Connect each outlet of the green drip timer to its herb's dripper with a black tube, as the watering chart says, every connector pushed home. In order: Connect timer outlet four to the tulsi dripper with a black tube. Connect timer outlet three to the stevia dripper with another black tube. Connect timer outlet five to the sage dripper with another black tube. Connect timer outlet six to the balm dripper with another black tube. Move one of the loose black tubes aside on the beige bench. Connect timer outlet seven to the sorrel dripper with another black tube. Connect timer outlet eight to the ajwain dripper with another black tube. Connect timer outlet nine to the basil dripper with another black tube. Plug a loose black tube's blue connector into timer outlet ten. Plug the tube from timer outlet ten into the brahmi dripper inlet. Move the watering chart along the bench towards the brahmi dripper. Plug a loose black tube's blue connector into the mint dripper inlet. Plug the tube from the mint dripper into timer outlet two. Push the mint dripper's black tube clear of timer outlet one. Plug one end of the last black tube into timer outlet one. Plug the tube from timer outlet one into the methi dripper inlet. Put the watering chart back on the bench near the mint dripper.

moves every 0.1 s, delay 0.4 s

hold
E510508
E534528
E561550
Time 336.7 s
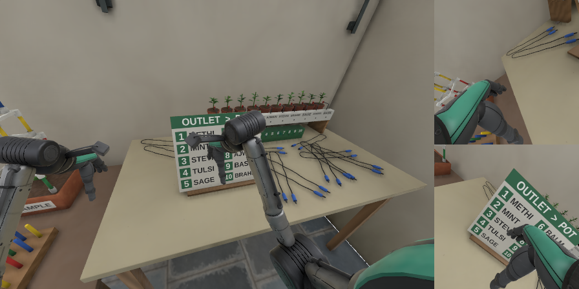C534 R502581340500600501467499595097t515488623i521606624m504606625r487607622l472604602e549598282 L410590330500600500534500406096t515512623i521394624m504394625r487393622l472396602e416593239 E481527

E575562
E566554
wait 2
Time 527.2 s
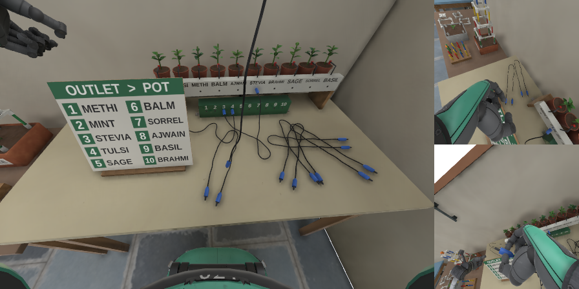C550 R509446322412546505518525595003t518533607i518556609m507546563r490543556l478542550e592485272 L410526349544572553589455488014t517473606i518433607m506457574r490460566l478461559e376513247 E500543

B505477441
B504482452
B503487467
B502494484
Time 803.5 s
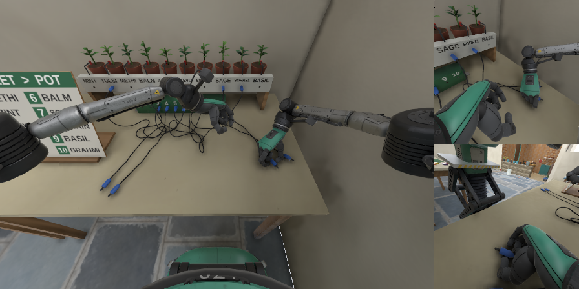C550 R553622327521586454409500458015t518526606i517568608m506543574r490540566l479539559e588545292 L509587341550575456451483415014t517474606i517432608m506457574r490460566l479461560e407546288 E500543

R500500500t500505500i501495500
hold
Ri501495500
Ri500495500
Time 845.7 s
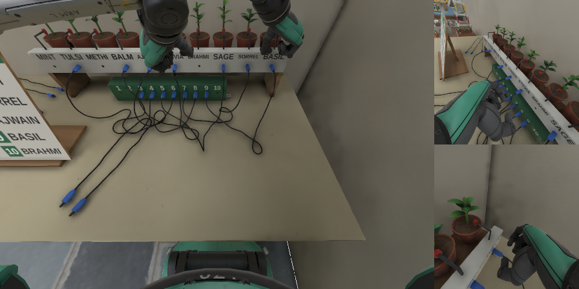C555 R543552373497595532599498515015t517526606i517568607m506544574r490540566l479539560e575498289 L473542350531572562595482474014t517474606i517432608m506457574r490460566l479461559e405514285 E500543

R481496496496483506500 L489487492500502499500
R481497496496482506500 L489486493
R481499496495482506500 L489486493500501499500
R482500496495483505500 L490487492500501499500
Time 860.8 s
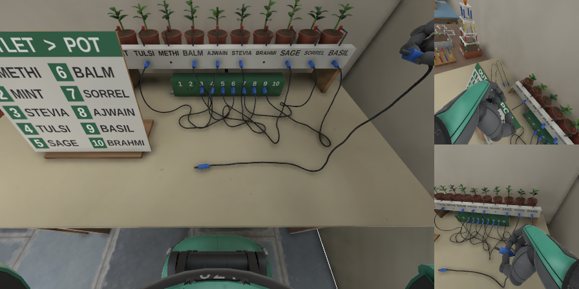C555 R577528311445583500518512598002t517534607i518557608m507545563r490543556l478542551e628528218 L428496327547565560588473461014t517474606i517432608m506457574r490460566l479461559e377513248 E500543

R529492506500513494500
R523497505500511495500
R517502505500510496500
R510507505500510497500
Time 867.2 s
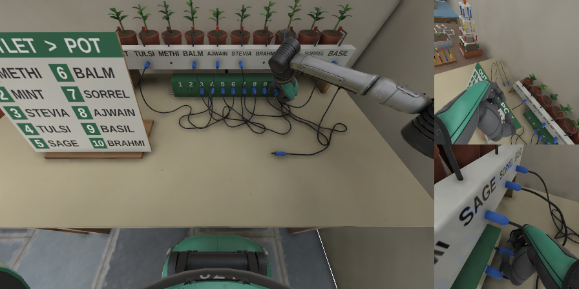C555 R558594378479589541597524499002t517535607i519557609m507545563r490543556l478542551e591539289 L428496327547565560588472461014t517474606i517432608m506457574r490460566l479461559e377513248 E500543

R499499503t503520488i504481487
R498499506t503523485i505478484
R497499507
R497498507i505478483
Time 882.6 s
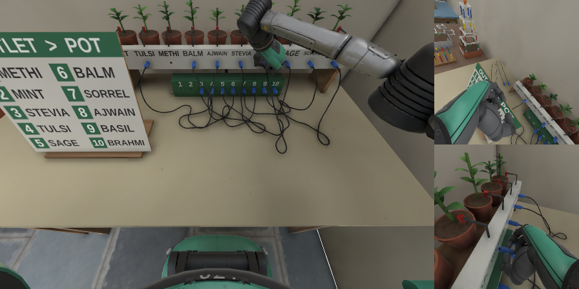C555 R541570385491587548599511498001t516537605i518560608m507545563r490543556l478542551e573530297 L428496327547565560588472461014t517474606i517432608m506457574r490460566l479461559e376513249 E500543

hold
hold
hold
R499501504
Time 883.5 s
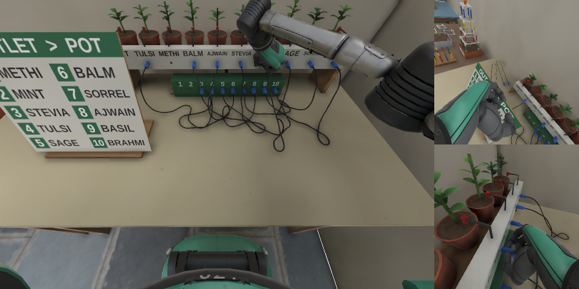C555 R541570387491587549599511498000t515537605i518560608m507545562r490543556l478542551e572530298 L428496327547565560588472461014t517474606i517432608m506457574r490460566l479461559e376513249 E500543

hold
Rt503521486i505479485
R500499499
hold
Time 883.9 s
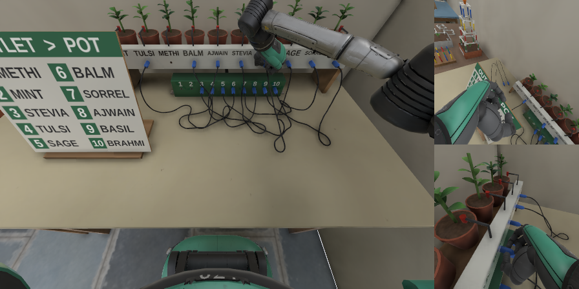C555 R542570385491587549599511499000t517537605i518559608m507545562r490543556l478542551e574530296 L428496327547565560588472461014t517474606i517432608m506457574r490460566l479461559e377513248 E500543

hold
hold
Rt503518489i504482488 Lt500502500i500498500
Rt501508496i502492496 Lt499507501i499493500
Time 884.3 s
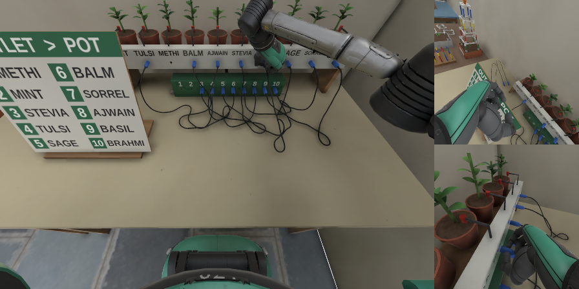C555 R542570385491587549599511499000t516537605i518559608m507545562r490543556l478542550e574530296 L428496327547565560588472461014t517474606i517432608m506457574r490460566l479461559e377513248 E500543

Rt500499500i500500501 Lt499508500i499492500
Ri500501500
Rt500498500i499502500
Rt500498501i499502499
Rt500496501i499504499m500500501
Rt500492501i499507499m500499505r500499502l500499501
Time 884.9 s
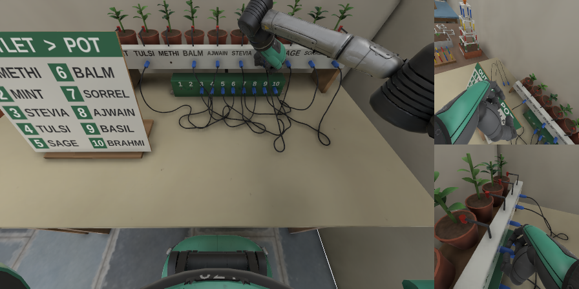C555 R542570385491587549599511499003t516536606i518560609m507545562r490543556l478542550e574530297 L428496327547565560588472461025t516481607i516425608m506457574r490460566l479461559e377513248 E500543

Ri499505500m500499506r500498506l501498505
Ri500503500m500500506r500498505l501497505
Rm499500506r500500505l501499506
R500497498m499499505r500499505
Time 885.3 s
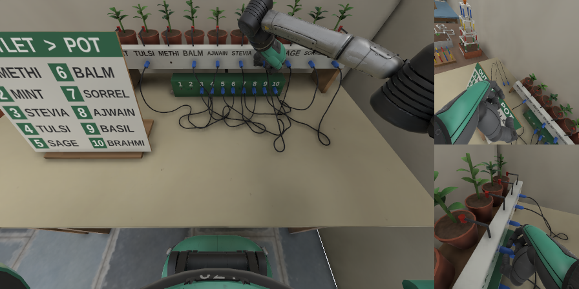C555 R542570385491587549599511499008t516532607i518564608m507545563r490543556l478542550e574530296 L428496327547565560588472461027t516482606i516424608m506457574r490460566l479461559e377513248 E500543

R500494496m500499504r500499505l501500503
R501490493l500500502
R501487491
R502483491l500500501
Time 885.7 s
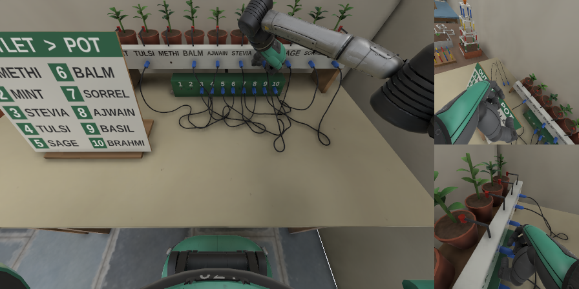C555 R542570385491587549599511499015t517527607i517568608m506544571r490541562l478539556e574530296 L428496327547565560588472461027t516482606i516424608m506457574r490460566l479461559e377513248 E500543

R502481492500499501500 L501500500
R502476492500497501500 L502501500500501500500
R503472492500496502500 L503502500499502500500
R505464490501494503500 L504503501499504500500
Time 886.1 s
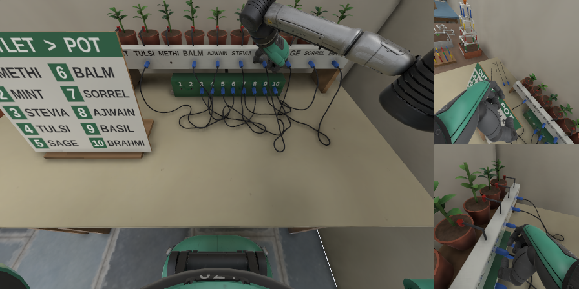C555 R542565382491587549599511499015t517526607i517568608m506543574r490540566l478539559e576528296 L428496327547565560588472461027t516482606i516424608m506457574r490460566l479461559e377513248 E500543

R507457486502491505500 L506504502499506500500
R508455481502487506500 L507506503499508500500
R510457477502484507500 L508506503498510500500
R512463475502483507500 L509507503497512500500
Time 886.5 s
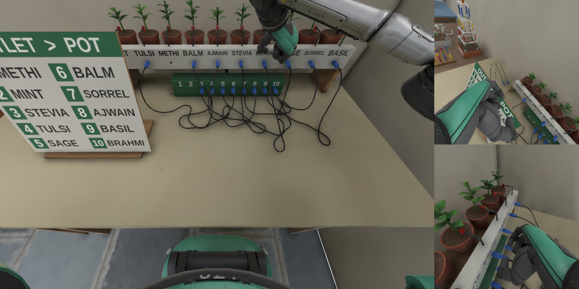C555 R543555379487586549599514503015t517526607i517568608m506543574r490540566l479539559e581524294 L429497327549565558587471459027t516482606i516424608m506457574r490460566l479461559e377513248 E500543

R513470473501483507500 L509507503497514500500
R514476472500482506500 L509507504497514500500
R515480470500481506500 L508507504497515500500
R516483468499481505500 L510508504497516500500
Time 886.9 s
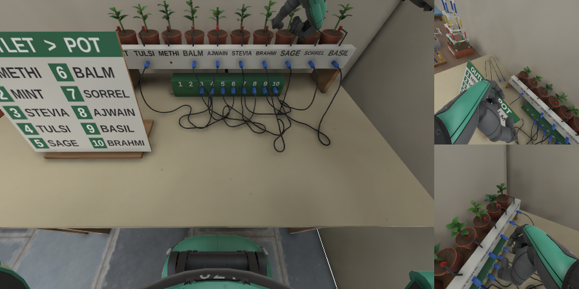C555 R546537371469583547595522522015t517526607i517568608m506543574r490540566l479539559e593519288 L432499328555567550581470449027t516482606i516424608m506457574r490460566l479461559e376514248 E500543

R518484465499481505500 L510509504497516500500
R520481463499484503500 L511509504498515501500
R521479463499487501500 L511509504498513501500
R516480470499491500500 L509507503498510500500
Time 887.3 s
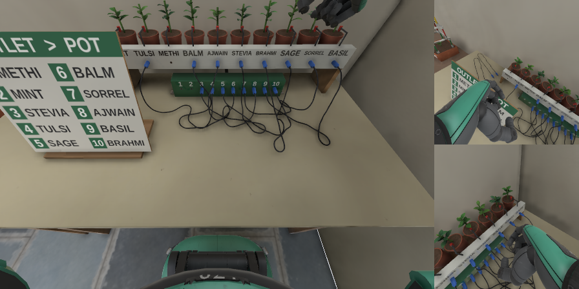C555 R551527359451579537583530546015t517526607i517568608m506543574r490540566l479539559e607519277 L436503329564569534568468435027t516482606i516424608m506457574r490460566l479461559e376516248 E500543

R511485481499495499500 L505505502499505500500
R505491491 L502502502500502500500
L501501501
R501499500500500500500
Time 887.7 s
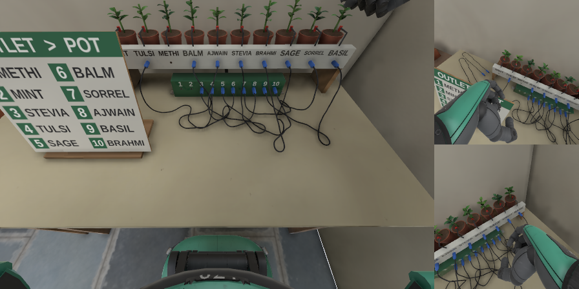C555 R559519343442577525571533562015t517526607i517568608m506543574r490540566l479539559e617520264 L441507330569570517554466423027t516482606i516424608m506457574r490460566l479461559e377517251 E500543

hold
R500500500
hold
hold
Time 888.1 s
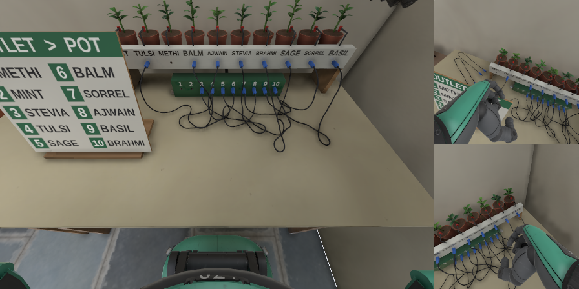C555 R561516340442578523569533564015t517526607i517568608m506543574r490540566l479539559e619520261 L442508331570570515551465422027t516482606i516424608m506457574r490460566l479461559e377517251 E500543

R499500501
hold
R500500500
hold
hold
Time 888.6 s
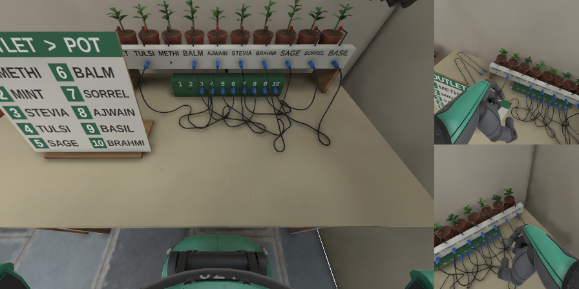C555 R561516340442578523569533564015t517526607i517568608m506543574r490540566l479539559e619520261 L442508331570570515552465422027t516482606i516424608m506457574r490460566l479461559e377517251 E500543

B500501500
B500505500
B499511500
B497518500
B496524500
B495530500
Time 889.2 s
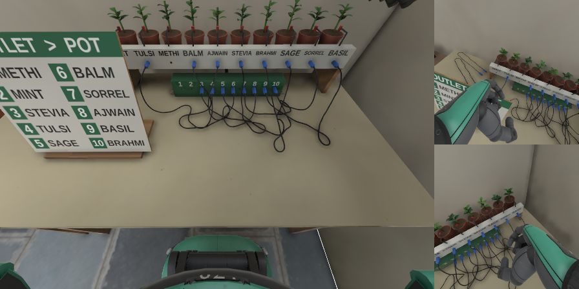C555 R561516340442578523569533564015t517526607i517568608m506543574r490540566l479539559e619520261 L442508331569570515552466422027t516482606i516424608m506457574r490460566l479461559e377517251 E500543

B494536500
B493542500
B493546500
B492550500
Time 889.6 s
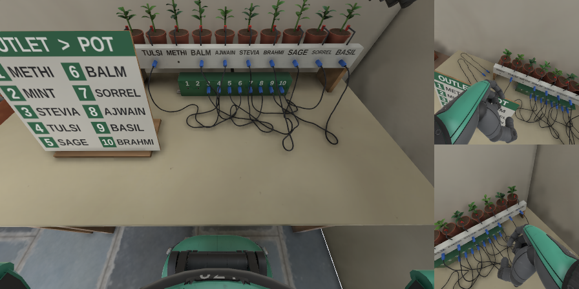C555 R561516340442578523569533564015t517526607i517568608m506543574r490540566l479539559e620520262 L442508331569570515552466422027t516482606i516424608m506457574r490460566l479461559e378517252 E500543

B491554500
B491557500
B491559500
B491560499
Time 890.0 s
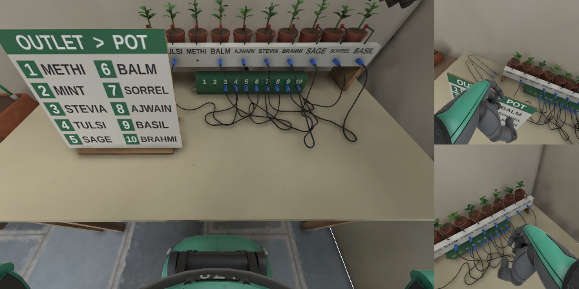C555 R561516340442578523569533564015t517526607i517568608m506543574r490540566l479539559e621520262 L442508331569570515552465422027t516482606i516424608m506457574r490460566l479461559e380517252 E500543

B490561499
B490561500
B490560500
B491558500
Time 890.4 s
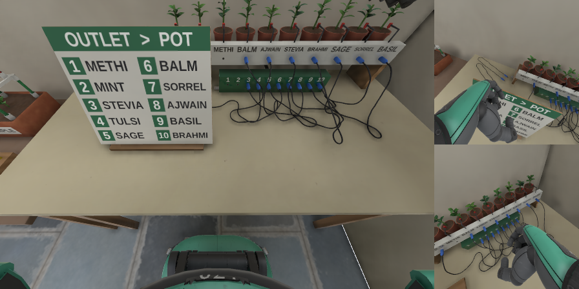C555 R561516340442578523569533564015t517526607i517568608m506543574r490540566l479539559e622520262 L442508331569570515552465422027t516482606i516424608m506457574r490460566l479461559e380517252 E500543

B491555500
B492552500
B493548499
B493544499
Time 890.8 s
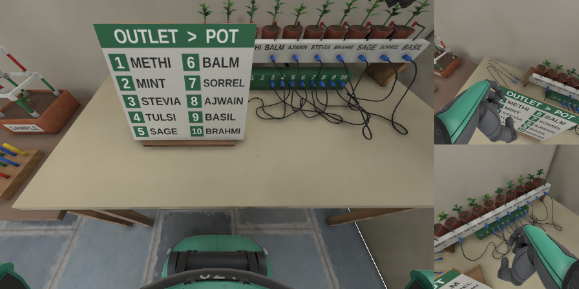C555 R561516340442578523569533564015t517526607i517568608m506543574r490540566l479539559e622520262 L442508331570570515552465422027t516482606i516424608m506457574r490460566l479461559e380517252 E500543

B493538500
B495533500
B496527500
B497521500
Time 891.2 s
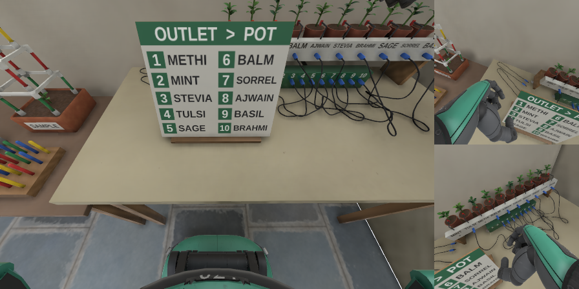C555 R561516340442578523569533564015t517526607i517568608m506543574r490540566l479539559e621520262 L442508331570570515552465422027t516482606i516424608m506457574r490460566l479461559e380517252 E500543

B498514500
B499507500
hold
hold
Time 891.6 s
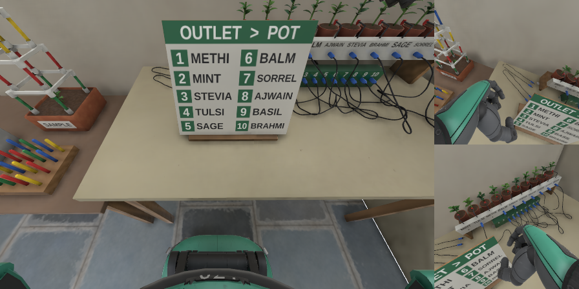C555 R561516340442578523569533564015t517526607i517568608m506543574r490540566l479539559e620520262 L442508331570570515552465422027t516482606i516424608m506457574r490460566l479461559e379517252 E500543

hold
hold
R499499501
R500495505500499501500t500494500i499506500 L501502500
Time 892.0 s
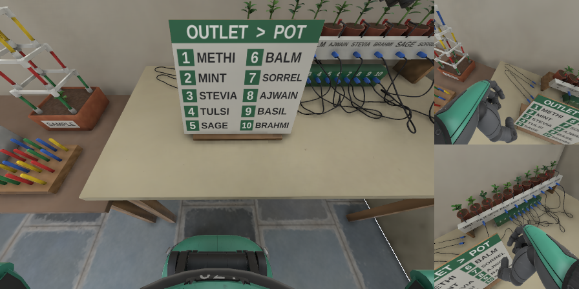C555 R561516340442578523569533564015t517526607i517568608m506543574r490540566l479539559e619520261 L442508331570570515552465422027t516482606i516424608m506457574r490460566l479461559e377517251 E500543

R502489512499497503500t499491500i499508500 L503506502500501500500
R504481523499495505500 L504512504499503501500
R506475533498492506500t500496499 L505516507499504501500
R508474537497489507500 L507518509499506501500
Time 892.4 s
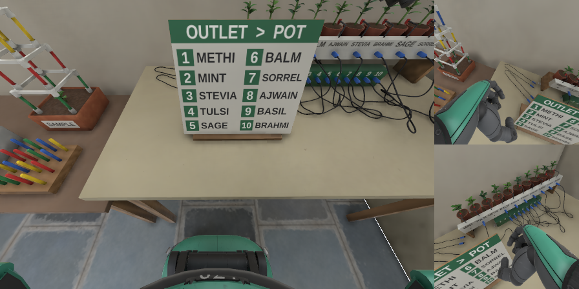C555 R561515340442578523569533564015t517526607i517568608m506543574r490540566l479539559e619520261 L442508331570570515552465422027t516482606i516424608m506457574r490460566l479461559e377517251 E500543

R510477536497486508500 L507518510499508502500
R512486530497485506500 L507516510498510502500
R513495523497484504500 L507514510498511503500
R513504515498483503500 L507513511498511503500
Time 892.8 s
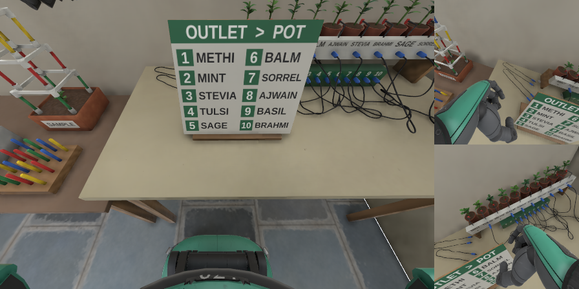C555 R563507351434574514560540569027t516518607i516576608m506543574r490540566l479539559e614517268 L444513333569571511548465420027t516482606i516424608m506457574r490460566l479461559e377518252 E500543

R513512509498483502500 L507513511499512503500
R513521503499483500500 L508514510499512503500
R512527498499483499500 L508514510498513503500
R511535493500483497500 L508517510498513503500
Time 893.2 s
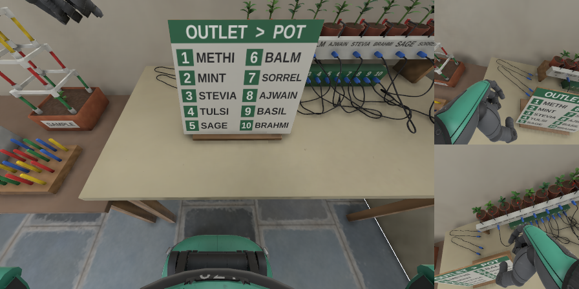C555 R567503361427568493539550578027t517518606i516576608m506543574r490540566l479539559e603512278 L447520337567574499537465414027t516482606i516424608m506457574r490460566l479461559e379519256 E500543

R510541490502484496500 L509520510499513503500
R508545487503486496500 L509524509499511503500
R505545485504488496500 L509525508499510503500
R502545484505490496500 L509528507500509503500
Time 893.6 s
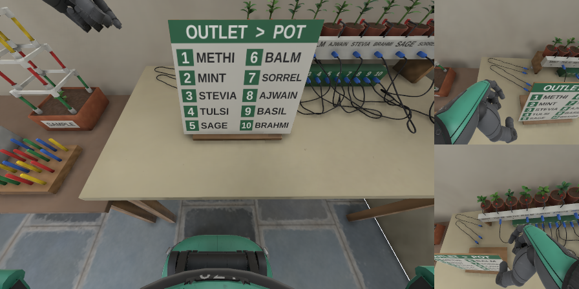C555 R572512361431567473518552584027t517518606i516576608m506543574r490540566l479539559e600512282 L450526341562576484522463410027t516482606i516424608m506457574r490460566l479461559e382520262 E500543

R500545484505492496500 L510531506500508502500e504506506
R498545485505495496500 L510534505500506502500
R497542487506496496500 L509533504500504501500
R497532490505498497500 L507527502500503501500
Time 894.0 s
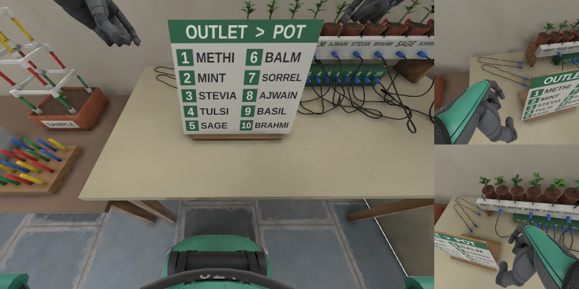C555 R575531355442572463503547588027t517518606i516576608m506543574r490540566l479539559e607523277 L453537344555579473509462408027t516482606i516424608m506457574r490460566l479461559e385523268 E500543

R498521493503499498500 L505518501
R498510496502500499500 L502509500
L501503500
hold
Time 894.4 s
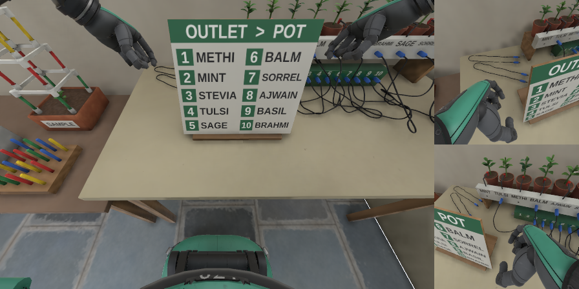C555 R575550349449579465498540592027t517518606i516576608m506543574r490540566l479539559e616532267 L457551346551580468502462408027t516482606i516424608m506457574r490460566l479461559e387526270 E500543

hold
hold
hold
R501499499
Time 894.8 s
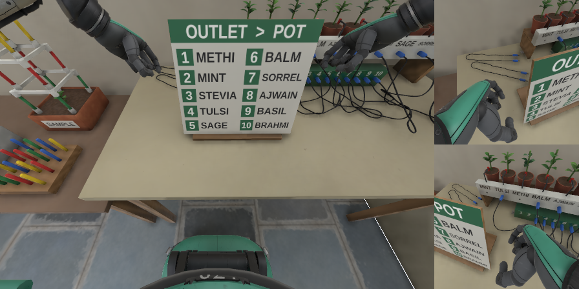C555 R574554348450580467499537593027t517518606i516576608m506543574r490540566l479539559e618534263 L458554347551580468501462407027t516482606i516424608m506457574r490460566l479461559e387528270 E500543

hold
R501499499
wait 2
R496501499 L503501500
R492503499 L507503500
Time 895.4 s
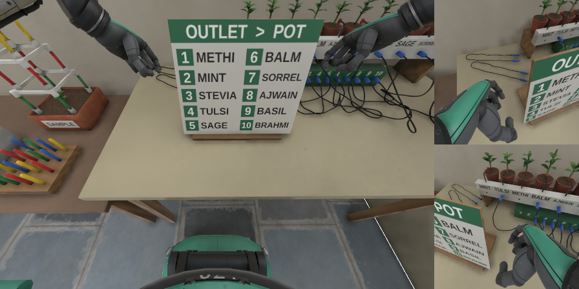C555 R575554348450580467499537593027t517518606i516576608m506543574r490540566l479539559e618534263 L458554347550580468501462407027t516482606i516424608m506457574r490460566l479461559e387528270 E500543

R486506498499501500500 L514506499499501500500
R481507497 L518507499
R480507498e499499502 L519507500500501500500
R482507498 L518506500500501500500
R482506498499501500500 L518506499
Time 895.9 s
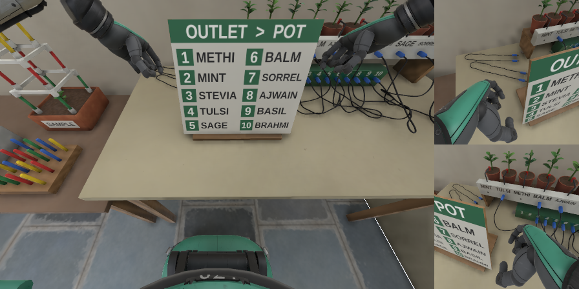C555 R573555347450580467499537593027t517518606i516576608m506543574r490540566l479539559e618534263 L460555347550580468501462407027t516482606i516424608m506457574r490460566l479461559e388528271 E500543

R481507498 L518506499
R483505499 L517505499
R487504499 L513503500
R491502499 L509502500
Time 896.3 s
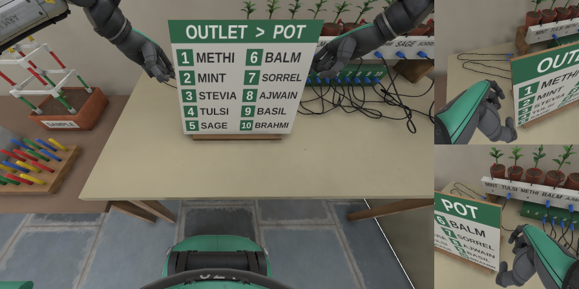C555 R564558346450580467500538592027t517518606i516576608m506543574r490540566l479539559e618535263 L468558347550580466500461408027t516482606i516424608m506457574r490460566l479461559e391529274 E500543

R494501499 L505501500500500500500
R497500500 L503500499
Rm500500501
hold
